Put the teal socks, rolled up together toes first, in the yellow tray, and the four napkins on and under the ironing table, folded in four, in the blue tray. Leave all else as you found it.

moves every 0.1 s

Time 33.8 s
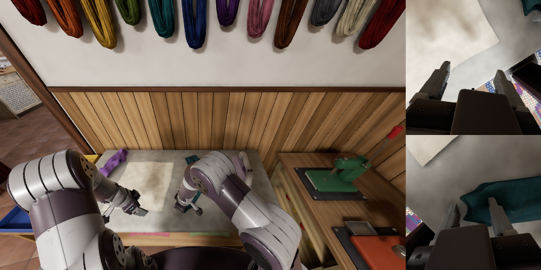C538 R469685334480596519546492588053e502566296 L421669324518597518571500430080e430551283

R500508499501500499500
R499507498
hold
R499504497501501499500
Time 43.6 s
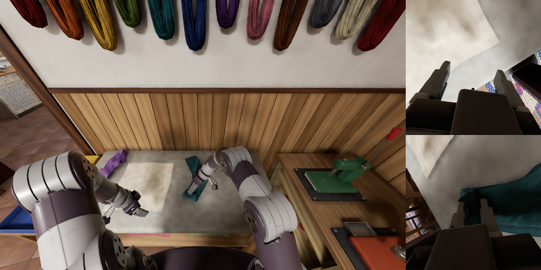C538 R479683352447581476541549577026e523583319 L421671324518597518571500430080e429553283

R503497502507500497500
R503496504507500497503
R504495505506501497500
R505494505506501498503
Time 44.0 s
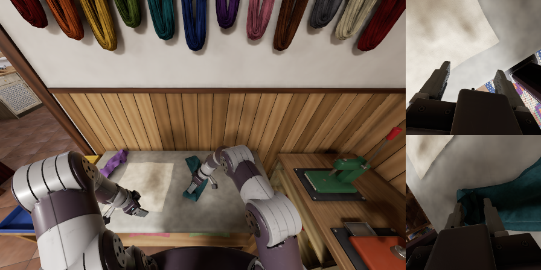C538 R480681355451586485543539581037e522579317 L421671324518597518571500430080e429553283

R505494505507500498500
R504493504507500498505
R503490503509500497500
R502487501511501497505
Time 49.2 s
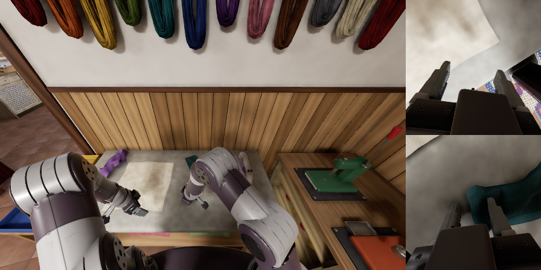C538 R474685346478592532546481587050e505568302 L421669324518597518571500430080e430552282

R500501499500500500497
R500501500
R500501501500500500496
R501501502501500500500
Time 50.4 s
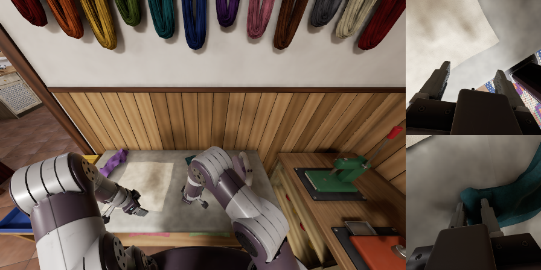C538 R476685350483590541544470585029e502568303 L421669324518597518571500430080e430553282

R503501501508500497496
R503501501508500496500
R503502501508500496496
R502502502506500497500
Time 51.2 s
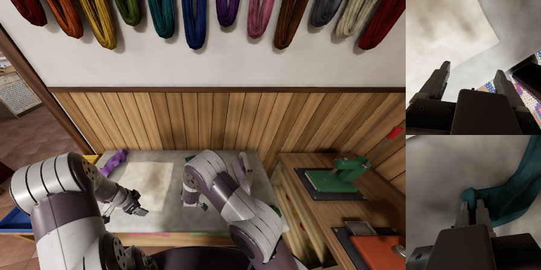C538 R476685351489585552542456580014e498570301 L421669324518597518571500430080e430553282

R501501498500500500496
R501501498
R501502499
hold
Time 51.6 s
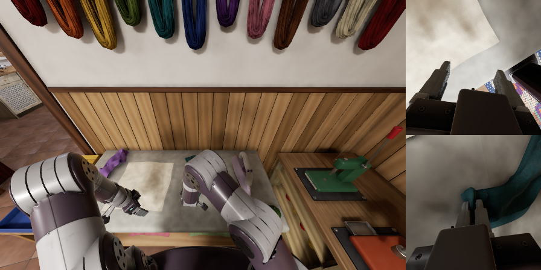C538 R476685351489585552542456580011e498570301 L421669324518597518571500430080e430552282

R501502499
hold
R501502499
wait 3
R501502499500500500497
hold
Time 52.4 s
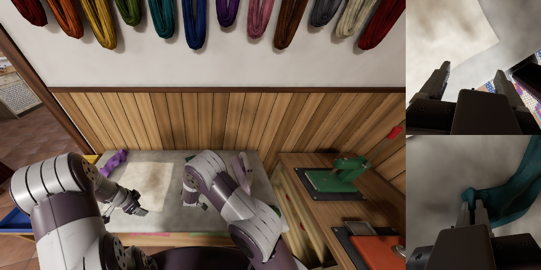C538 R476685351489585552542456580008e498570301 L421669325518597518571500430080e430553282

R501502499500500500497
R501502499
hold
hold
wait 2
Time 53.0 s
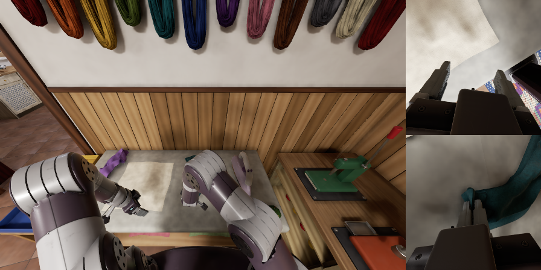C538 R476685352489585552542456580007e498571301 L421669324518597518571500430080e430553282

R500499499496500505500
R500496500492499510500
R501495500490498511500
R502494499490498511500
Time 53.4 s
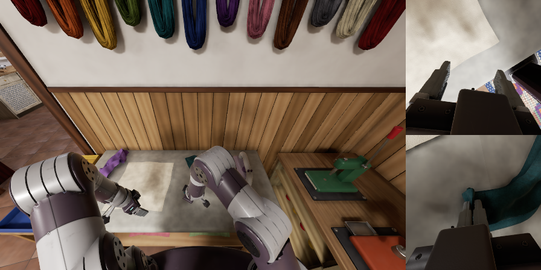C538 R476684352477588543545471584007e503568303 L421669324518597518571500430080e430552282

R501494498490499510500
R501495497490499509500
R501496498490499509500
R501498497490500509500
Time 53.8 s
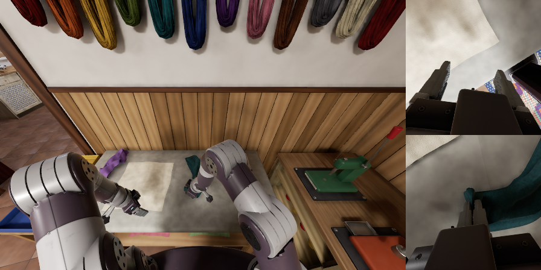C538 R477681353465589529546489588007e511566307 L421669324518597519571500430080e430552282

R502499497489500508500
R503499497488500507500
R504499498487500507500
R503498499488500507500
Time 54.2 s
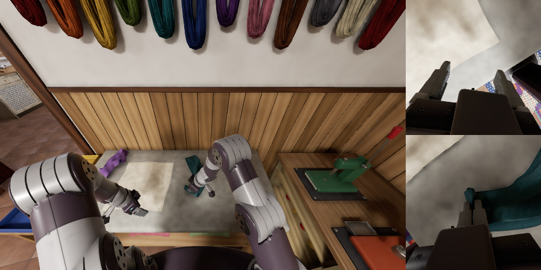C538 R478679354456589514547510588007e516565313 L421669324518597518571500430080e430552282

R503498501488500507500
R503499501488500507500
R503500502488499506500
R503500502487499505500
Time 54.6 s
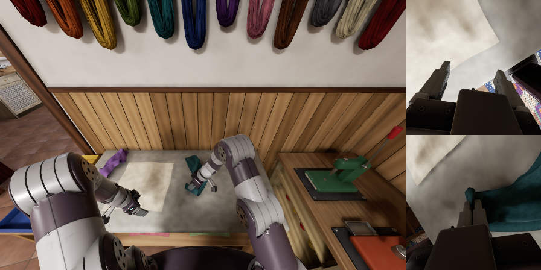C538 R478678356448585498545529585007e520569318 L421669324518597518571500430080e430552282

R504500503487499505500
R504500503487499505500
R503500503487499505500
R503500503487499505500
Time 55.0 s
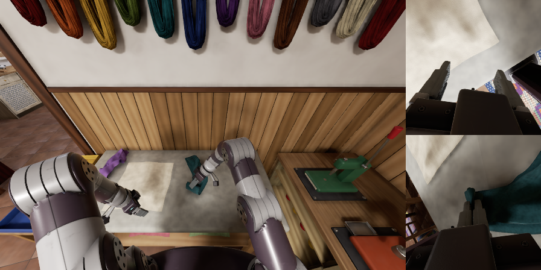C538 R480678358443580480541548577007e524576323 L421669324518597518571500430080e430552281

R503501502488499505500
R503502502488499505500
R502502502487499505500
R502503502487499505500
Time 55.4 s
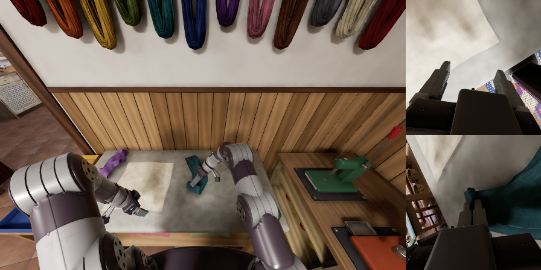C538 R481679360438570465536565567007e527587328 L421669324518597518571500430080e430552281

R503503502487499506500
R503503501487499506500
R503503500487498506500
R502502500488498506500
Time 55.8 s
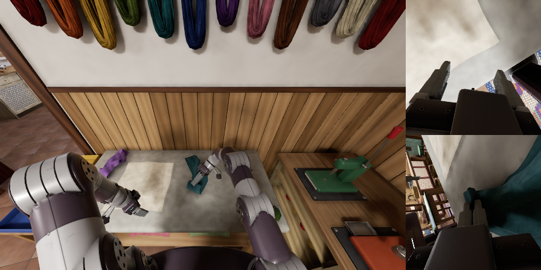C538 R482680362434557450528579554006e529602333 L421669324518597518571500430080e430552281

R502502498491499504500
R502501496496500502500
hold
hold
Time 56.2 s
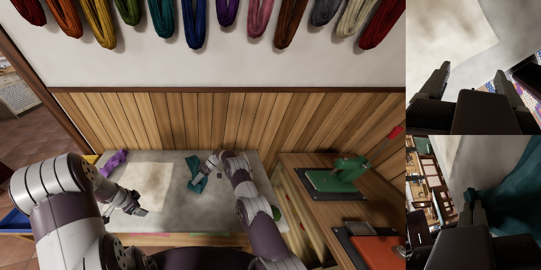C538 R482681362433552447526583549006e530610334 L421669324518597518571500430080e430552281

R500499495
R500499495500500501512
R501499496
R502499496501501500517
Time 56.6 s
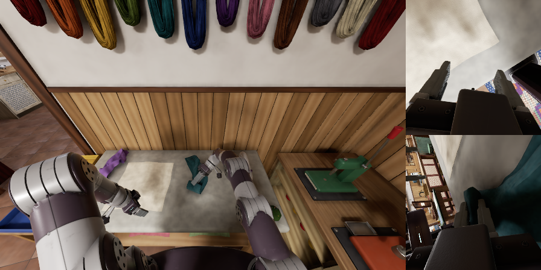C539 R482681362433552447525583549026e530611334 L421669324518597518571500430080e430552281

R502498497
R502496498501500500500
R504495500503500499500
R505494502506500497504
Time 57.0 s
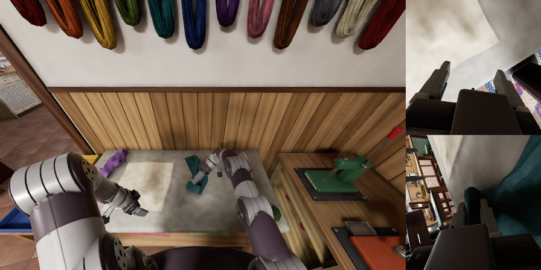C539 R483679364434555449527581552030e530609334 L421669324518597518571500430080e430552281

R505493504508500496500
R504492504508500496505
R503493501510501496500
R501493498513502496504
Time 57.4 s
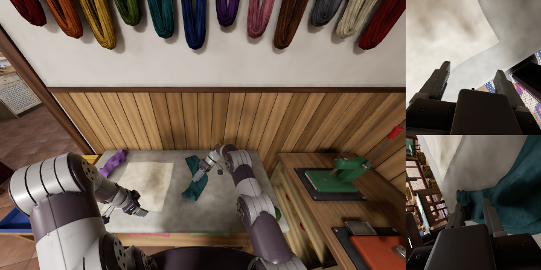C539 R484676366437565458532571562039e530600332 L421669324518597518571500430080e430552281

R501492497514502495500
R501492498513502495504
R500492498513501495500
R500493498513501495505
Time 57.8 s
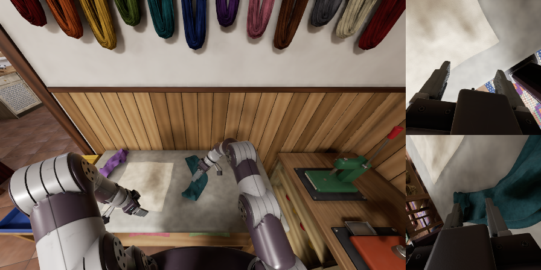C538 R484673367442577474539555574048e529584328 L421669324518597518571500430080e430552281

R501495498514501494500
R501498498514501494504
R501498498514500494500
R501498498514500494504
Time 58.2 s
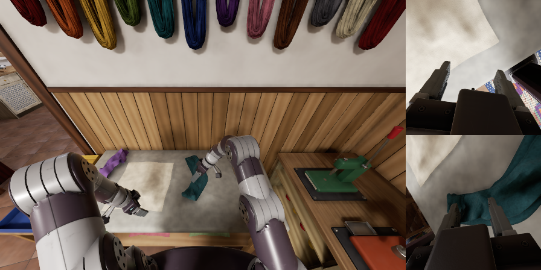C538 R485672367449585491544535583056e526573322 L421669324518597518571500430080e430552282

R501498498514500494500
R501499498514500494504
R501498498514500494500
R501498498512501495500
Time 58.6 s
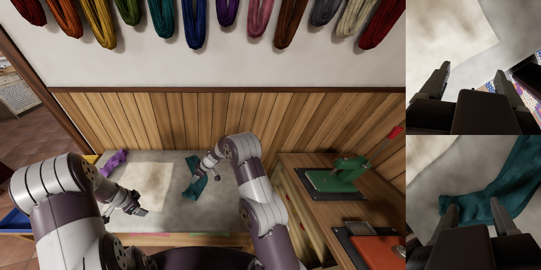C538 R485671367457590510546513588060e524565316 L421669324518597518571500430080e430552282

R501499497507500497500
hold
hold
R500502497500500500500
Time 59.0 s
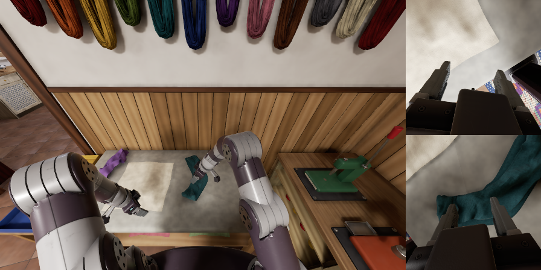C538 R485670367459590513547509588060e523564314 L421669324518597518571500430080e430552282

R497503488502500498500
R493505479504500496496
R491506474504500495500
R492507473504500495494
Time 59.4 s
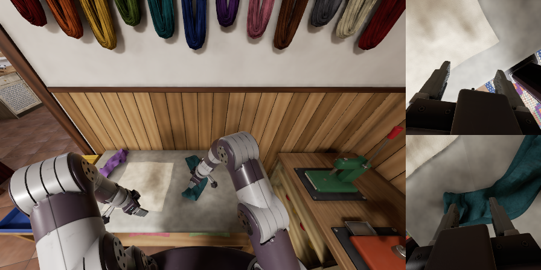C538 R481672360465592517547501588054e519561311 L421669324518597518571500430080e430552282

R493508474504500495500
R493508475504500495500
R494508476505500495500
R495509479506500495500
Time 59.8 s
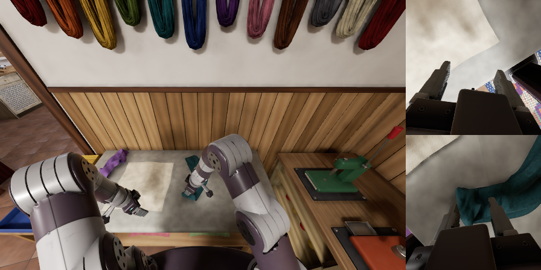C538 R477674351472593524547492588054e512559305 L421669324518597518571500430080e430552282

R496509480506500494500
R496509481506500495500
R499511485504500497500
R503515490
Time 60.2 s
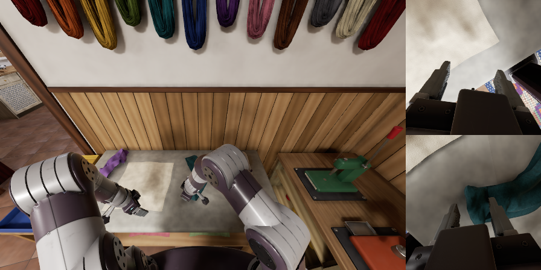C538 R475677347478593530546483587054e509562298 L421669324518597518571500430080e430553282

R504516494
R503515495
R502512495
R503511495
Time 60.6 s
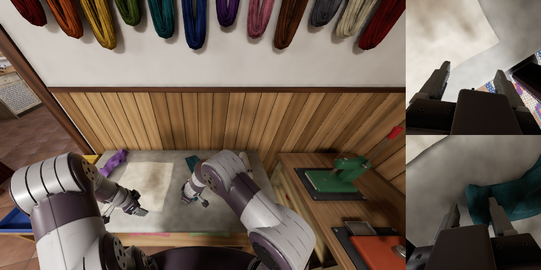C538 R475682346478593530546483587054e509567298 L421669324518597518571500430080e430552282

R503510496
R503510497
hold
hold
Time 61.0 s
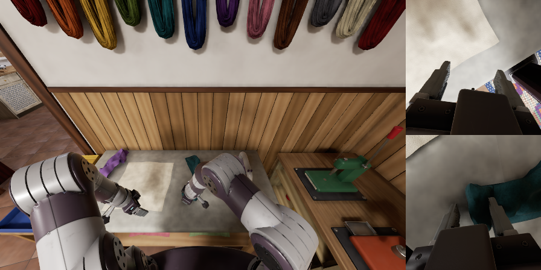C538 R475684346478593530546483587054e509570298 L421669324518597518571500430080e430552282

hold
hold
hold
hold
R503503498
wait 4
R502503497
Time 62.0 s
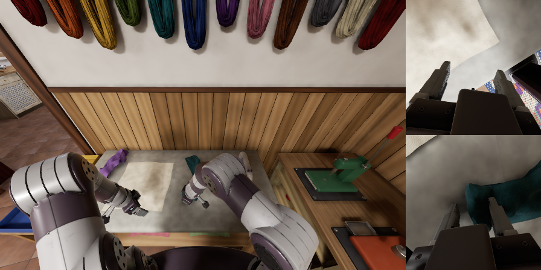C538 R475684346478593530546483587054e509570298 L421669324518597518571500430080e430552282

hold
R501503497
R501503497
R502504498
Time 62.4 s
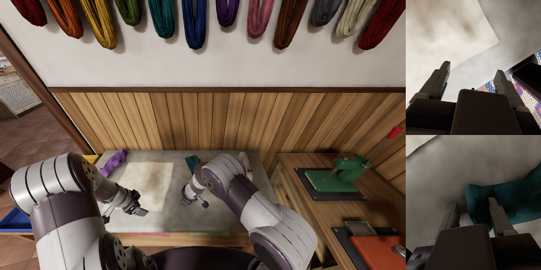C538 R475685346478593530546483587054e509571298 L421669324518597518571500430080e430552282

hold
R502503497
R502503498501500501497
R503502499
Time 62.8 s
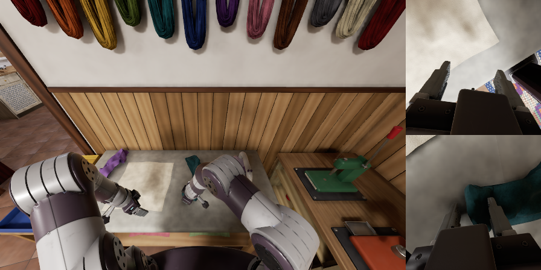C538 R475685347477593530546483587051e509571298 L421669325518597518571500430080e430553282

R504502500501500500496
R504503501502500499500
R504502501503500498496
R504502502504500498500
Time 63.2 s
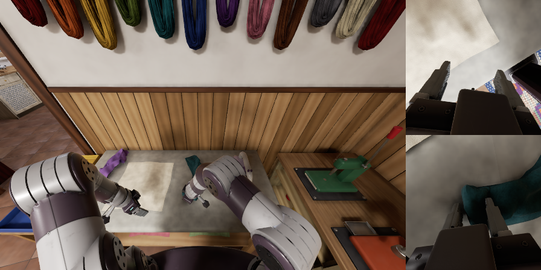C538 R476685348479592533546479586043e509572298 L421669325518597518571500430080e430553282

R503502502504500498496
R503502502505500498500
R503501502506500498496
R503502503506500498500
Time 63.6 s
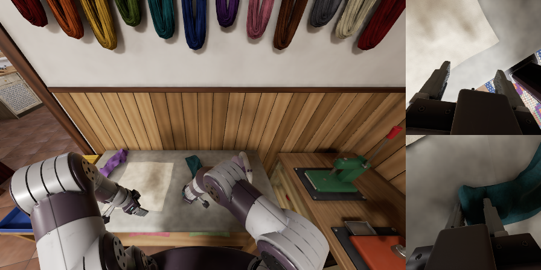C538 R476685350482591538545473585037e510573295 L421669325518597518571500430080e430553282

R503501503507500497496
R503501502508501496500
R502502502508501496496
R502502502508500496500
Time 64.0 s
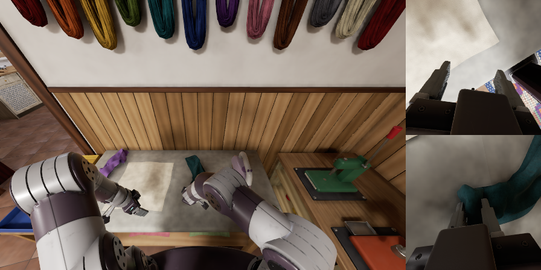C538 R477685351487587548544461581030e510576292 L421669325518597518571500430080e430553283

R503501501507500497496
R503501502
R502501501502500500496
R502501499
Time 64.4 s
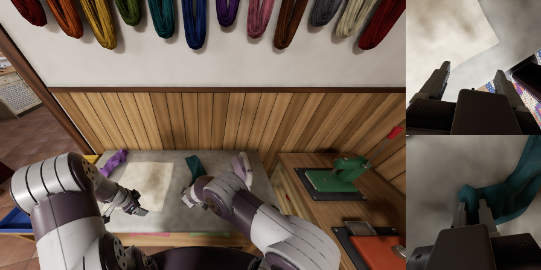C538 R477685351489585552543457579022e510578289 L421670324518597518571500430080e430553282

R502500497501500500496
R501500498
R501501499500500500496
R501502499
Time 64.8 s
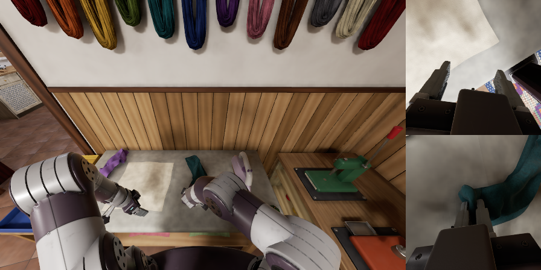C538 R477685352489584552543456579014e510578289 L421669324518597518571500430080e430552282

R501502499500500500496
hold
R501502498500500500497
hold
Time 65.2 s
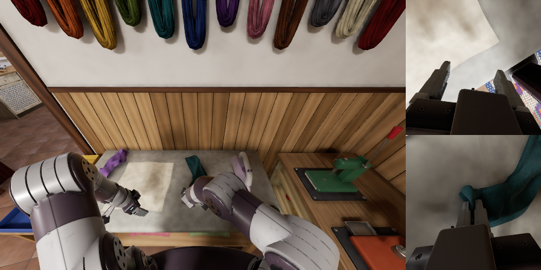C538 R477685352489584553543456579009e510578290 L421669324518597518571500430080e430553282

R502502499
hold
R501502498500500500497
R501502498
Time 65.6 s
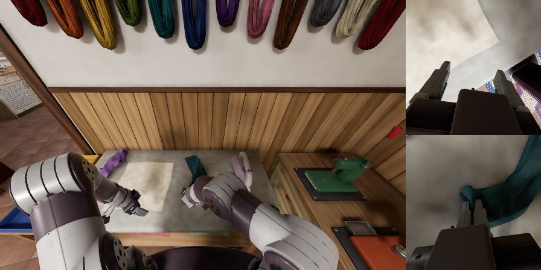C538 R477685352489584553543456579008e510578290 L421669324518597518571500430080e430553282

hold
hold
hold
hold
R501503498
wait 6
R502502498e496502514 Le497504510
hold
